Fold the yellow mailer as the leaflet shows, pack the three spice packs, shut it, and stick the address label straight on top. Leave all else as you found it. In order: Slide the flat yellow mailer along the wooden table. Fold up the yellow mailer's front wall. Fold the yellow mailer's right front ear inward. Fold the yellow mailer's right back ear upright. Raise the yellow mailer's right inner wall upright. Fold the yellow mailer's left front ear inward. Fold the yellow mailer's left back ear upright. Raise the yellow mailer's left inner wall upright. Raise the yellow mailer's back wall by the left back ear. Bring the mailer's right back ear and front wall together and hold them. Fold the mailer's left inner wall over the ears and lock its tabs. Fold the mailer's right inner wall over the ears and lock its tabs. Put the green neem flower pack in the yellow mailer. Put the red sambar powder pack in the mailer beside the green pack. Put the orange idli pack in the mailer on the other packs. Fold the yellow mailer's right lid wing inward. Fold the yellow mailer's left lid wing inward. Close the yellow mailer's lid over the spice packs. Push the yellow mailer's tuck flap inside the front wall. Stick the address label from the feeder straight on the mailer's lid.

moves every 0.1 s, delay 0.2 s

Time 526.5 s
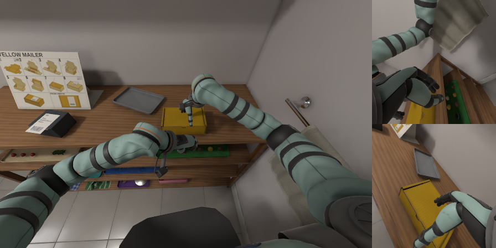C550 R503607349495598483465514593080t513489603i517589604m504590605e579585306 L504609309510598519411517459013t513473604i517448605m504448605e413594274 E490545

hold
hold
hold
E502500
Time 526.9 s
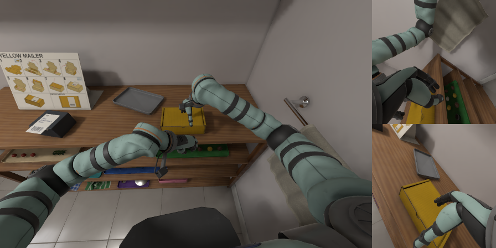C550 R503607349495598483465514593080t513489603i517589604m504590605e578586307 L504609309509598519410517459013t513473604i517448605m504448605e412594275 E490545

E517497
E545492
E577486
E598481
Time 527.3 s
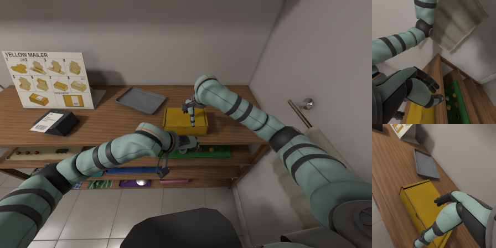C550 R507607348494598484468514594080t513489603i517589604m504590605e581586303 L507609309510598519409517462013t513473604i517448605m504448605e414594278 E492545

E601481
E583484
E552490
hold
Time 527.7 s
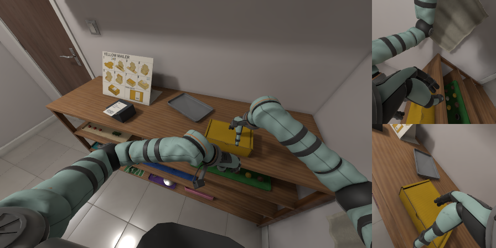C545 R554609335488598487508514599080t513489603i517589604m504590605e604587265 L539611299517598514401517501013t513473604i517448605m504448605e441596307 E515540

hold
hold
hold
hold
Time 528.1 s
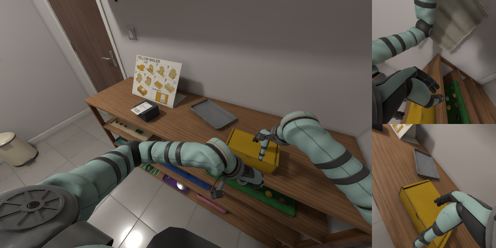C543 R568609327487598489520514597080t513489603i517589604m504590605e609588252 L548611293518598511402517513013t513473604i517448605m504448605e452596314 E523539

hold
R504498500501495500500t500503501i500497501m500497500 L475501513501496497500t500504500i500496500m500496500
R509498502502490499500t500509501i500491501m500491500 L451503527502493495500t500509500i500491500m500491500
R509498503502488499500t500512501i500489501m500488500 L442503531503492494500
R509498503502488499500t500512500i500488500m500488500 L441503531503492494500
R510498503502488500500t500511500i500490500m500488500 L442504531503492494500e428492473
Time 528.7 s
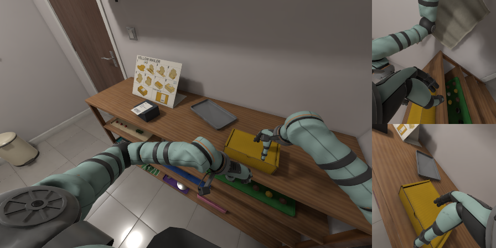C543 R570609328488599489513512598080t513493604i517585605m504586605e609588250 L537612299522597514403521509020t513477604i517444605m504444605e437597313 E523539

R511498502502488500500t500512500i500489500m500488500 L444505532503491494500
R511498502502489499500t500507500i500493500 L444505532503491494500
R511499502502489499500t500512499i500494499m500497499 L444504531503492494500
R511498503502488499500t500501500i500499500m500498500 L444504531503492494500
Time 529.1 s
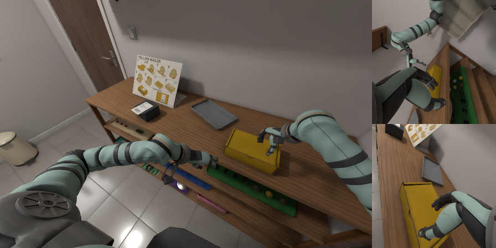C543 R575609330490599490494510599050t513507605i517570606m504571605e611588248 L513614314529593521405530497031t513482604i517439605m504439605e407593301 E523539

R510498503502488500500t500503500i500497500m500497500 L443504532503491494500
R511498502502488500500t501514497i500489498m500493499 L444504531503491494500
R512498502502489499500t500501500i500498500m500498500 L446505531503492494500
R512498502501489499500t501510498i500493499m500496499 L445504534504490494500
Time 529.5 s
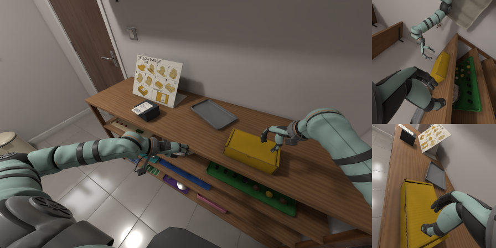C543 R580609332493599491476507597039t513514604i517566605m504566605e612588248 L488616328535589528409539487031t513482604i517439605m504439605e384575288 E523539

R511499503501488500500t499494501i500504501m500501501 L442500536505488494500
R511499502502488500500 L444497535506487493500
R510498501502488499500 L448494536508485492500
R510497502502488499500 L449491537509483491500
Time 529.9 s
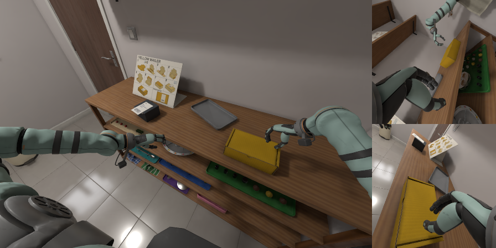C543 R585609333495600492459505591025t513522603i517559605m504561605e612587248 L464618343538584538416549477031t513482604i517439605m504439605e381548287 E523539

R511497502502489499500 L451490537510482491500
R511498502502489499500 L452490538510482492500
R511499502502488500500 L452491539510482492500
R512499502502488500500 L452490539510481491500
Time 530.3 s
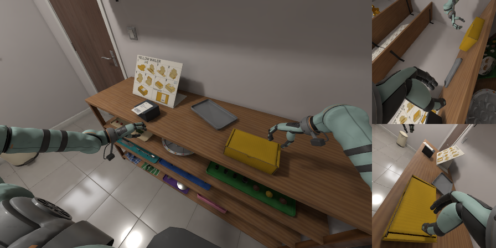C543 R590608335497600495443503582034t512516604i517563605m504563606e612585250 L441614359538573557431563465031t513482604i517439605m504439605e380545284 E523539

R511498503502489499500 L453490538510481491500
R511498502502489499500 L453493539510481491500
R511498502502488499500 L458500540510482491500
R511498502502488499500 L478520536507486494500
